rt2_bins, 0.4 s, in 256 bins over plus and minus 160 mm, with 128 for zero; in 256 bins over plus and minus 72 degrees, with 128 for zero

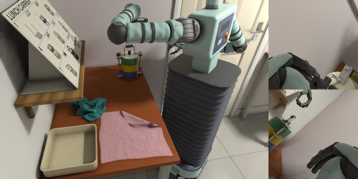R 302 -173 120, 59 41 -70, 58 39 72, 22, tips 13 22 105, 18 56 106, 4 56 105. L 405 154 310, 0 0 -100, -70 72 0, 20, tips 14 -23 104, 19 -55 105, 3 -56 105. Base. Camera -336 1055 753, 51 -63 -59, -77 -63 1

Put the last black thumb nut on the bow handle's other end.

0 128 128 128 128 128 128 187 128 128 128 128 128 128 128 128 128 158 91 162 129 128 142 239 128 128 128 128 128 128 128 128 128 128 128 128
